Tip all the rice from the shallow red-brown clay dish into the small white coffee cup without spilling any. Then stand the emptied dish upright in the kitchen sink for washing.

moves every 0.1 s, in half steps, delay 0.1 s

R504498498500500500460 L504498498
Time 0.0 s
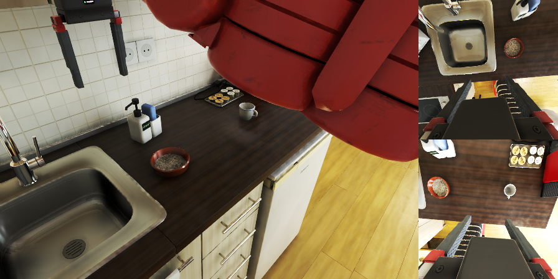C535 R533556458500600500571500571080e574493429 L449547368500600500571500571080e479486329

R494508494501500502460
R479522491505498504460
R457546482508496507467
R431570473511494512500
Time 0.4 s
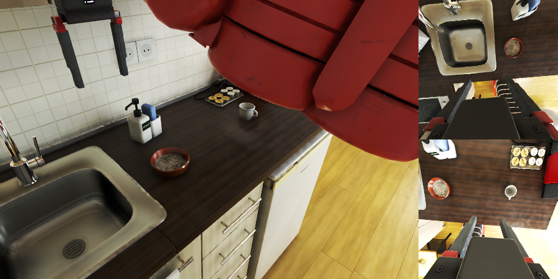C535 R532558457499600501570500571047e573494429 L449547368500600500571500571080e479486329

R413586465515492515500 L501498497
R408594458516492517500e461570457 Le498498505
R403596454515494519500e460576451 Le498496505
R402598448513496520500e460574451 Le498496505
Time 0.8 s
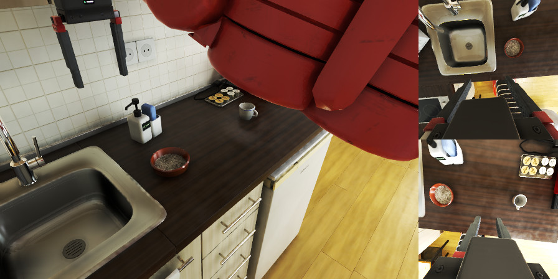C535 R519572453492599507568500574036e569502424 L449547368500600500571500571080e479486329

R406600441513500520500e458568450 Le500496504
R409596440510502519500e456552451 Le498496505
R412596433510504519500e453542450 Le498500505
R414598428508506519500e449542450
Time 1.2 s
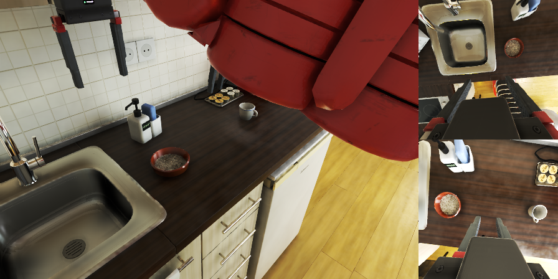C535 R504588444483598513568502574036e562512416 L449547368500600500571500571080e479485329

R418598423506510520500
R425596422503512519500
R427594419502516517500
R433596416502516517500
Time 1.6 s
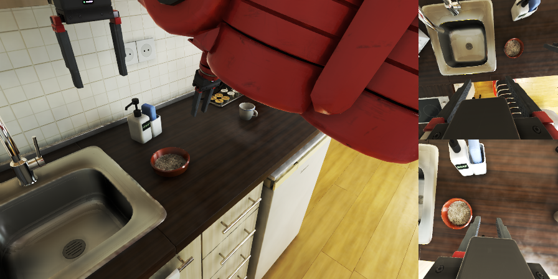C535 R491604433476596516571506570036e554519408 L448547368500600500571500571080e479486329

R440584421501516515500
R455570433500514513500
R470546452500510509500
R483524473
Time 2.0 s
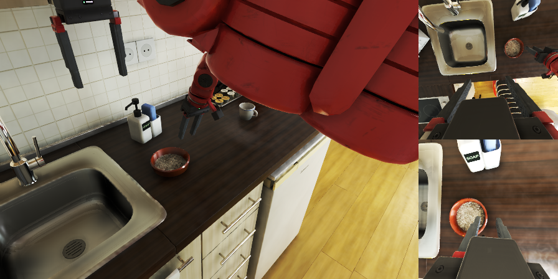C535 R482618421471594518576511564036e545527400 L448547368500600500571500571080e479486329

hold
hold
hold
hold
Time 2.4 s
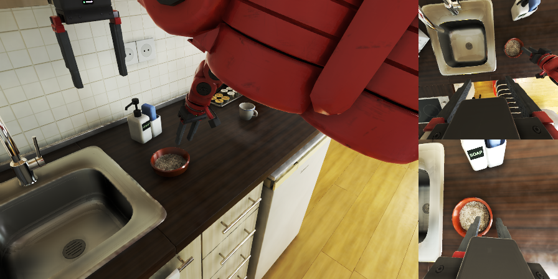C535 R480620419470593519577512563036e543529397 L449547368500600500571500571080e479486329

hold
hold
R504494498
R506494499
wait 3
